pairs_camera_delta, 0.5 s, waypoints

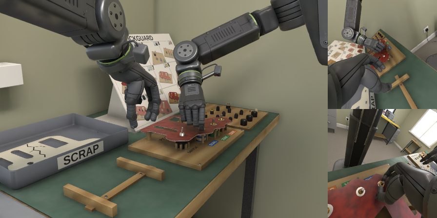R 93 52 736, 14 96 23, -7 24 -97, 8, tips 14 25 90, 15 54 91, 6 36 62, -8 33 55, -18 33 49. L -40 18 556, -1 97 26, -52 22 -82, 40, tips 13 -13 104, 20 -66 105, 6 -65 105, -8 -34 56, -18 -33 50. Base. Camera 273, 1 -96 -26

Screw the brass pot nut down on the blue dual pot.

R: position x=+0 y=-2 z=+0 rotation rx=-0.3 ry=+27.1 rz=+7.2 grip=-6 thumb thumb_x=+1 thumb_y=+4 thumb_z=-1 index index_x=+0 index_y=-3 index_z=-1 middle middle_x=+0 middle_y=+0 middle_z=-2 ring ring_x=-1 ring_y=+1 ring_z=-1 little little_x=+0 little_y=+0 little_z=-1 | L: position x=+0 y=-1 z=+0 rotation rx=+0.1 ry=+0.1 rz=+0.1 grip=-1 thumb thumb_x=+1 thumb_y=+0 thumb_z=+0 index index_x=+0 index_y=+1 index_z=+0 middle middle_x=+0 middle_y=-1 middle_z=+0 ring ring_x=-1 ring_y=+0 ring_z=-1 little little_x=+0 little_y=+0 little_z=+0 | base forward=+0 left=+0 turn_left=+0.0
